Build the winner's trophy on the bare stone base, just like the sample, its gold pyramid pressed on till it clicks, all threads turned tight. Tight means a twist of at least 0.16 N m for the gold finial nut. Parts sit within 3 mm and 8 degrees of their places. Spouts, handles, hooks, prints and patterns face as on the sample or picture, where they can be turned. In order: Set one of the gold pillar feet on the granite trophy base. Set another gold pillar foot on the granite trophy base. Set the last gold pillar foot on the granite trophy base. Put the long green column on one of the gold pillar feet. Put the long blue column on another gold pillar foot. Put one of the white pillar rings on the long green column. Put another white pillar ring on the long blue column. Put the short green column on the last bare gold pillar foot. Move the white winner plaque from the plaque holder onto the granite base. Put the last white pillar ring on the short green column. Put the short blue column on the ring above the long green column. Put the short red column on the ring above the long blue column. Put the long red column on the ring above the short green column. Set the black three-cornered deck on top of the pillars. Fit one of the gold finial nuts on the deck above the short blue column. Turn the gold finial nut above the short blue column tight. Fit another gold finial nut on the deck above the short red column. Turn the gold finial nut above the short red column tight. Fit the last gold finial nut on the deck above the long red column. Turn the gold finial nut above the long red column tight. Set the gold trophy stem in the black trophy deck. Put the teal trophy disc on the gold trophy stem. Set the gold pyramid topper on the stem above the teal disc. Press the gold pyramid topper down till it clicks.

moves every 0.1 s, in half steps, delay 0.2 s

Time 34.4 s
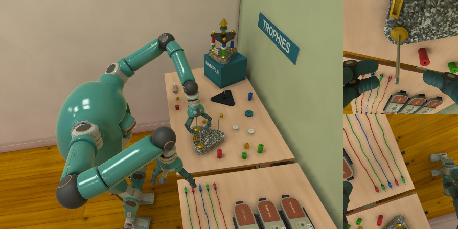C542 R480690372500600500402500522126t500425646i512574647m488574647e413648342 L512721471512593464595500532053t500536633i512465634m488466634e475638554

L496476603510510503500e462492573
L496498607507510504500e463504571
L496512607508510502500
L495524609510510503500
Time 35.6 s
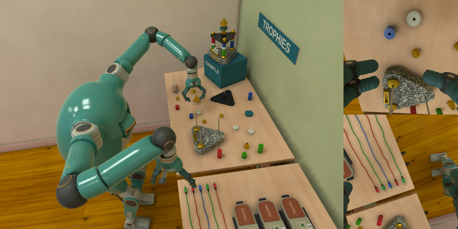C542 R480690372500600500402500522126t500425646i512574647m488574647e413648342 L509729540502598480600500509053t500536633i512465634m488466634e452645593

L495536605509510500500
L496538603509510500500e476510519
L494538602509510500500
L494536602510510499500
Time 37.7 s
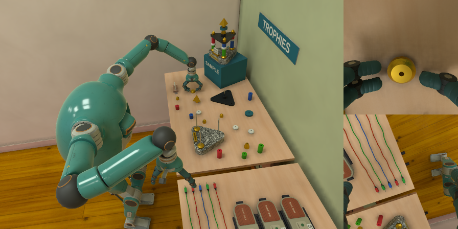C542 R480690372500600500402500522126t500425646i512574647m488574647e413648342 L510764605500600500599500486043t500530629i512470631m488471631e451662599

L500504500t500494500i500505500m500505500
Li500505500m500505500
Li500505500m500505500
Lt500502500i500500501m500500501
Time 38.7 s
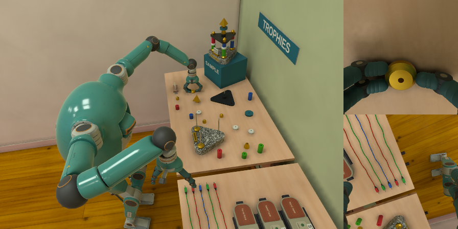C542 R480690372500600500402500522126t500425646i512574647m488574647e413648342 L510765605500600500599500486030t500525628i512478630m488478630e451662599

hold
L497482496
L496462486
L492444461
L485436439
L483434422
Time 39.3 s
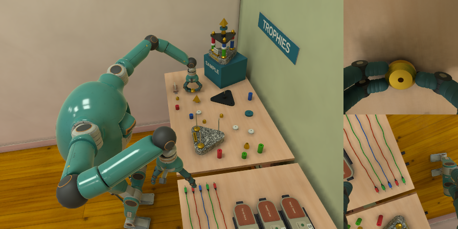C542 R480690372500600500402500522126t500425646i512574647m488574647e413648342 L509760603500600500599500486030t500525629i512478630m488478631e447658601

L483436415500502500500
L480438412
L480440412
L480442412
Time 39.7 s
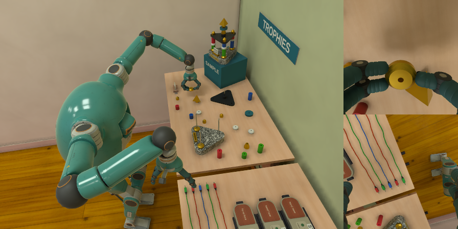C542 R480690372500600500402500522126t500425646i512574647m488574647e413648342 L505746585500600500599500485030t500525629i512478630m488478631e441651603

L479440409
L480440412500502500500
L480442412
L481444414
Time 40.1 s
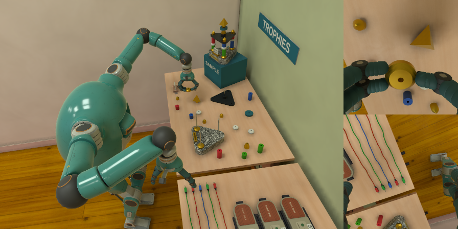C542 R480690372500600500402500522126t500425646i512574647m488574647e413648342 L500732566500600500599500485030t500525629i512478630m488478631e440648602

L483448422
L487460440
L490474460
L495486479
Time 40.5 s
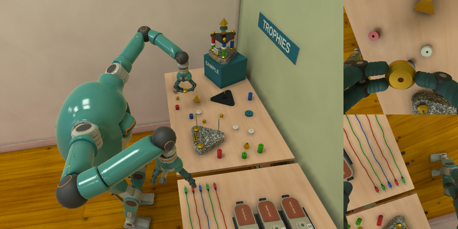C542 R480690372500600500402500522126t500425646i512574647m488574647e413648342 L496721548501600501599499484030t500525629i512478630m488478631e444644598

hold
hold
hold
hold
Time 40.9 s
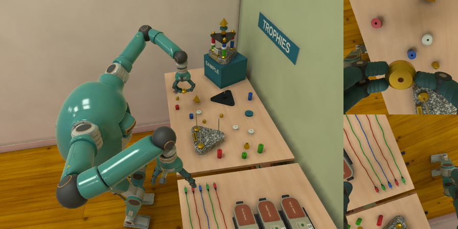C542 R480690372500600500402500522126t500425646i512574647m488574647e413648342 L495718544500600500599500485030t500525629i512478630m488478631e445644598

B501501499
B504504492
B510509479
B518515464
B525521450
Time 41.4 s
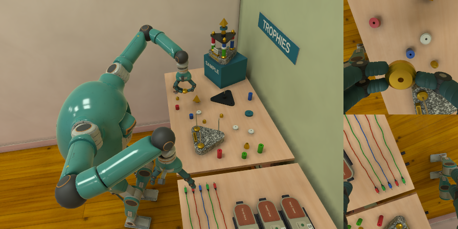C542 R478690370500600500403500525126t500425646i512574647m488574647e411648342 L498718542501600500598500482030t500525629i512478630m488478631e451644597

Lm500509496 B530525439
B533528434
B535529431
B535528431
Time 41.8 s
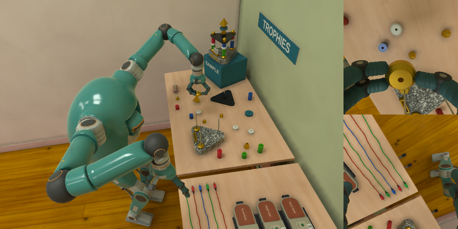C542 R473690364500600500409500542126t500425646i512574647m488574647e401648348 L522718530500600500594500465030t500525629i512478630m488478631e485644592

B533526434
B529524441
B523520452
B517514465
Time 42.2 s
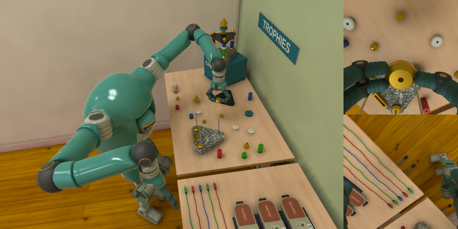C542 R465690358500600500419500559126t500425646i512574647m488574647e391648357 L547718510500600500585500447030t500525629i512478630m488478631e522644579

B509508480
hold
hold
hold
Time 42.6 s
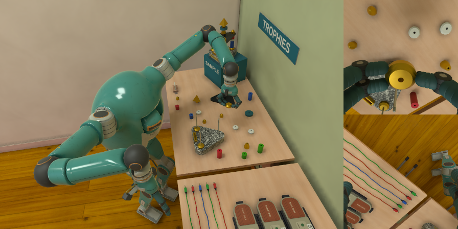C542 R461690356500600500424500565126t500425646i512574647m488574647e387648360 L554718502500600500581500441030t500525629i512478630m488478631e534644572

hold
hold
hold
hold
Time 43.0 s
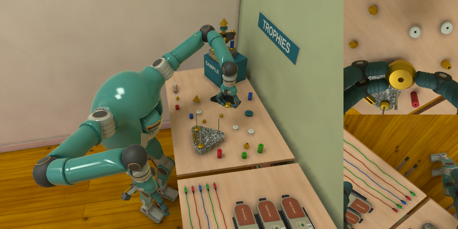C542 R461690356500600500424500564126t500425646i512574647m488574647e387648360 L553718503500600500581500441030t500525629i512478630m488478631e533644573

L487500486
L474500472
L461500456
L451500444500502500500
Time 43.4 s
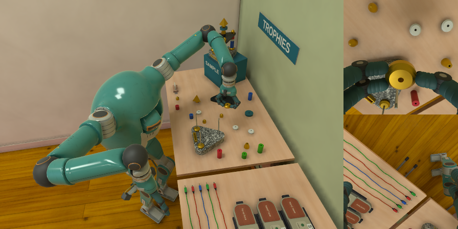C542 R461690356500600500424500564126t500425646i512574647m488574647e387648360 L550718500500600500581500441030t500525629i512478630m488478631e534643571

L447500439
L449500443e516480442
L459500455
L472500468
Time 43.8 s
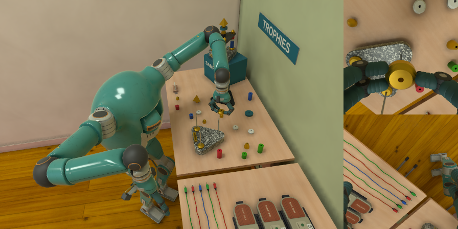C542 R461690356500600500424500564126t500425646i512574647m488574647e387647360 L539718487501600500580500440030t500525629i512478630m488478631e538640559

L486500483
hold
L500500500499500502500
hold
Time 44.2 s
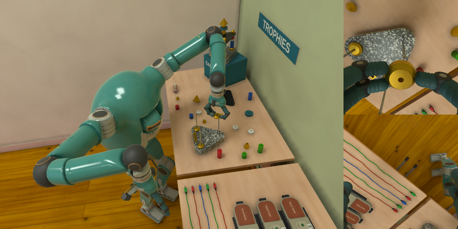C542 R461690356500600500424500564126t500425646i512574647m488574647e387647360 L535718483500600500580500440030t500525629i512478630m488478631e539639554

L501500503
L508506507
L515514510
L513518509
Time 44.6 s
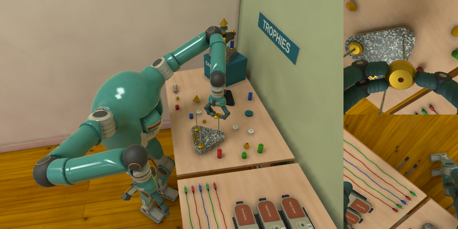C542 R461690356500600500424500564126t500425646i512574647m488574647e387647360 L536719483500600500580500440030t500525629i512478630m488478631e539639555

L508518507
L504514502
L503512499
L500512500
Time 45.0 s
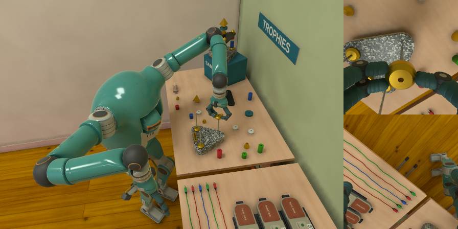C542 R461690356500600500424500564126t500425646i512574647m488574647e387647360 L538722485500600500580500440030t500525629i512478630m488478631e540641556

L500510500
L500510500
L500510500
hold
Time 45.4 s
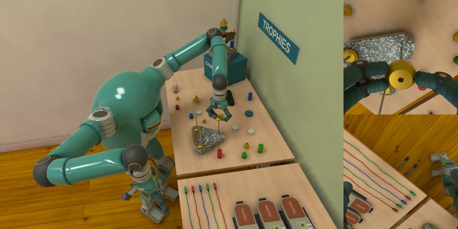C542 R461690356500600500424500564126t500425646i512574647m488574647e387647360 L538725485500600500580500440030t500525629i512478630m488478631e541642555

hold
hold
L500518500
L500534500496500503500
L499540502485500510500
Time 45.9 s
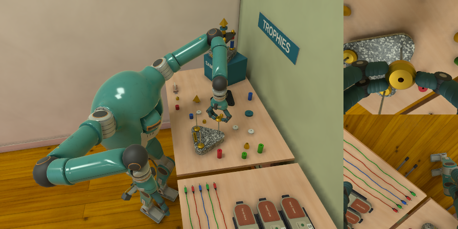C542 R461690356500600500424500564126t500425646i512574647m488574647e387647360 L538726485500600500580500440030t500525629i512478630m488478631e541643555

L499540502476500519500
L499540502472500521500
L499538502471500520500
L499538502471500520500
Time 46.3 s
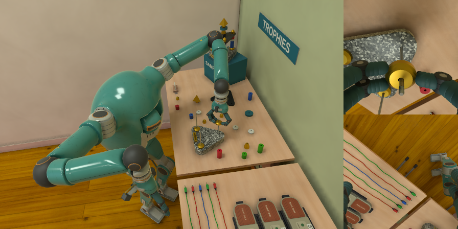C542 R461690356500600500424500564126t500425646i512574647m488574647e387647360 L538735484490599488580501440030t500525629i512478630m488479631e541649562

L499542502473500520500
L500554504482500513500e503526511
L498564504490500506500t500492497i500505499m500508495e508522493
L499558502e510524490
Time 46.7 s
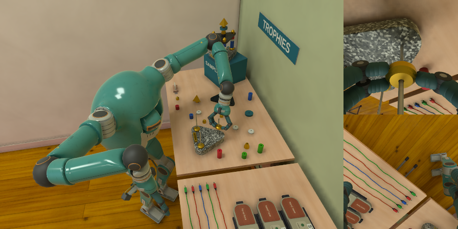C542 R461690356500600500424500564126t500425646i512574647m488574647e387647360 L538743484476592468580500440029t500525629i512479629m488479631e540656567

L499542502e509520487
L499524502
hold
hold
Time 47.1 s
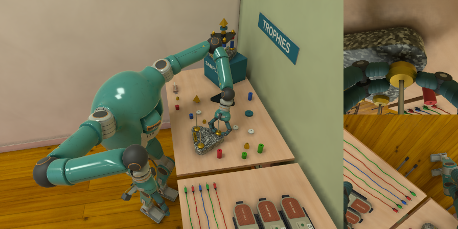C542 R461690356500600500424500564126t500425646i512574647m488574647e388648360 L538754484475591466580500440029t500526629i512479629m488480630e542659565

hold
L499500502t500493498i500503500m500506496
Lt500498499i500501500m500502499
L499498502t500501500i500499500m500499500
Lt500502500i500498500m500498500
L499498502t500503500i500497500m500496500
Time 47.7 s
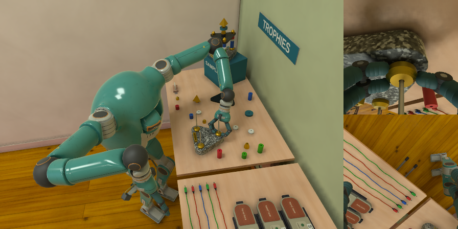C542 R461690356500600500424500565126t500425646i512574647m488574647e388648360 L538754484475591466580500440031t500527629i512479629m488479630e542659565

L500494500t500504500i500496500m500495500
L500478500t500507501i500492501m500490501
L500458500t500504500i500493501m500492500
L501440498504500497500i500494501
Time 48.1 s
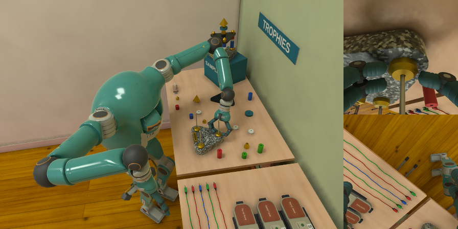C542 R461690356500600500424500564126t500425646i512574647m488574647e388648360 L538751484475591466580500440040t500532630i512474630m488474630e541658566

L501432498507500495500
L499442497516500488500m500499500
L497458496525500484500
L497466496529500480500
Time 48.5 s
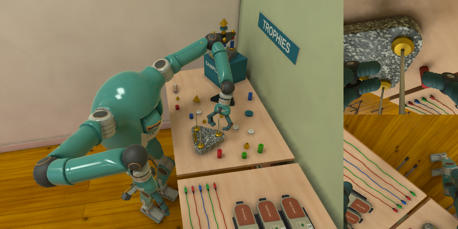C542 R461690356500600500424500564126t500425646i512574647m488574647e388648360 L538738484479594472580500440048t500534629i512469630m488468630e539652568

L499466497529500480500e509466450
L500468496529500480500e509464446
L499472497527500480500e508472448
L499482497516502488500e504482468
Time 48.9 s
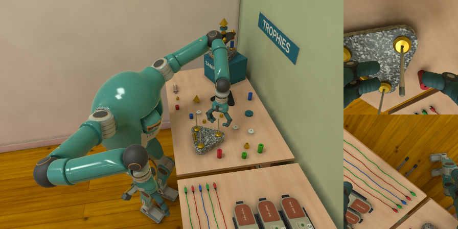C542 R461690356500600500424500564126t500425646i512574647m488574647e388648360 L538731484495600493580500440048t500534629i512468630m488468630e541645558

hold
hold
hold
hold
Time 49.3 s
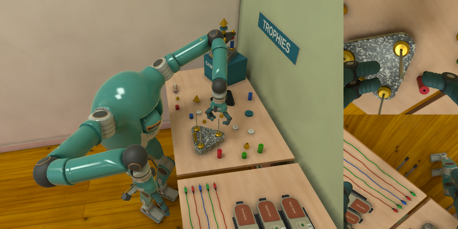C542 R461690356500600500424500564126t500425646i512574647m488574647e388648360 L538729484500600500580500440048t500534629i512468630m488468630e541643553

L498500499t500504506i500495506m500495506
Lt500515513i500482514m500482514
Lt500529516i500468516m500468516
Lt500534510i500466509m500466509
hold
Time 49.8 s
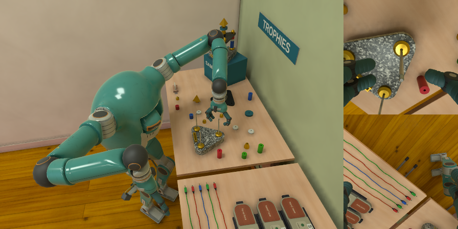C542 R461690356500600500424500564126t500425646i512574647m488574647e387647360 L538729484500600500580500440083t500549643i512449644m488449644e541643553

Lt500513499i500489499m500489499
hold
Li500499500m500499500
L500498500t500496500i500505501m500505501
L500482500t500488500i500513501m500513501
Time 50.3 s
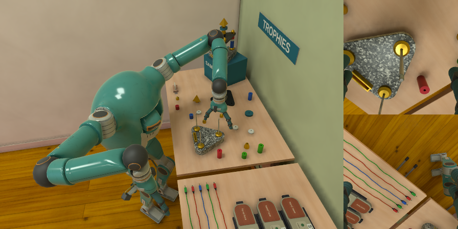C542 R461690356500600500424500564126t500425646i512574647m488574647e387647360 L538729484500600500580500440126t500575646i512426646m488426646e541643553

L502464501t500488500i500512500m500512500
L505444498t500490499i500510499m500510499
L512432495t500493499i500510499m500510499
L530438487t500495500i500511500m500511500
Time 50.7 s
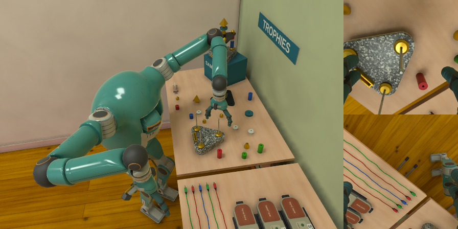C542 R461690356500600500424500564126t500425646i512574647m488574647e387648360 L538721484500600500580500440105t500562646i512439647m488439647e540641555

L550456480t500495500i500512500m500512500
L568482471t500494500i500512500m500512500e506492469
L576504469t500492500i500512500m500512500e512502457
L579524468t500492500i500512500m500512500
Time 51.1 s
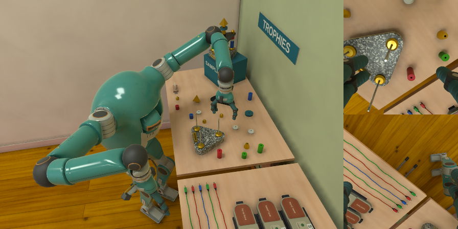C542 R461690356500600500424500565126t500425646i512574647m488574647e388648360 L548711480499600500580500440084t500555646i512453647m488453647e540638552

L579538468t500491500i500512500m500512500
L576546469t500491500i500506500m500506500
L574548470t500491500i500505500m500505500
L573552471t500490500i500504500m500504500
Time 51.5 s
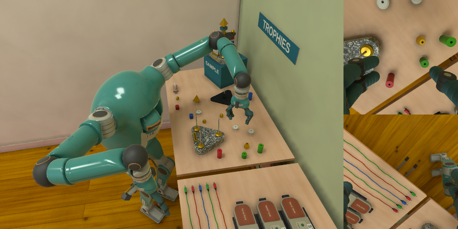C542 R461690356500600500424500564126t500425646i512574647m488574647e387647360 L565718472499600500580501440061t500544646i512466647m488466647e544644542

L573554471t500496500i500501500m500501500
L567556473t500496499i500505499m500505499
L562560475t500497500i500501500m500501500
L553560479t500495500i500501500m500501500
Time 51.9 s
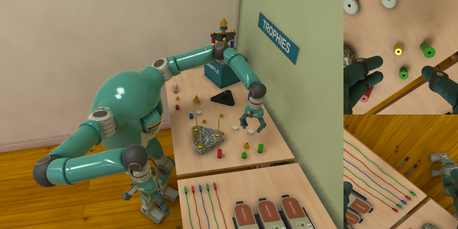C542 R461690356500600500424500564126t500425646i512574647m488574647e387647360 L581730466499600500580501440050t500537645i512469646m488469646e547654529

L541558484t500499500i500501500m500501500
L525550488t500493499i500506499m500506499
L513538493t500498500i500499500m500499500
L505520498i500498500m500498500
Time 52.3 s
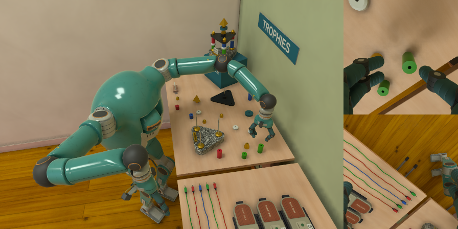C542 R461690356500600500424500564126t500425646i512574647m488574647e387647360 L590743462499600500580500439043t500532645i512472646m488472646e548664520

hold
hold
hold
L499506490t500495500i500504500m500504500
L495512479
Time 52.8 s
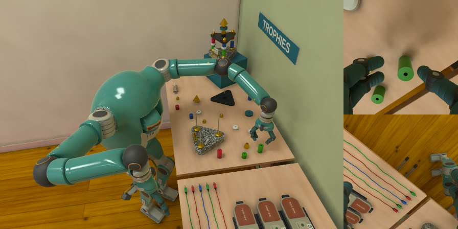C542 R461690356500600500424500564126t500425646i512574647m488574647e387647360 L591745462500600500580500440044t500531645i512470646m488470646e548666519

L494522478t500495500i500504500m500504500
L496528482t500495500i500504500m500504500
L499528490t500495500i500504500m500504500
L499524497t500495500i500504500m500504500
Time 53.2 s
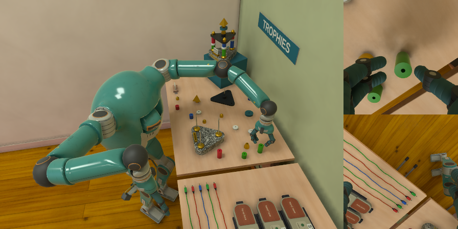C542 R461690356500600500424500565126t500425646i512574647m488574647e387647360 L590749458500600500580500440034t500526645i512474646m488474646e547670514

Lt500495500i500504500m500504500
L500504500t500495500i500504500m500504500
Lt500495500i500504500m500504500
Lt500495500i500504500m500504500
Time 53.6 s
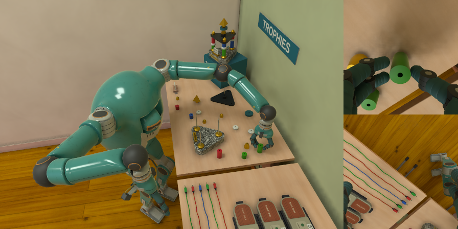C542 R461690356500600500424500564126t500425646i512574647m488574647e387647360 L590753457500600500580500440024t500520645i512479646m488479646e547672514

Lt500501500i500499500m500501500
Lt500496498i500503499m500502499
Lt500490496i500507498m500506498
Lt500488496i500508498m500507498
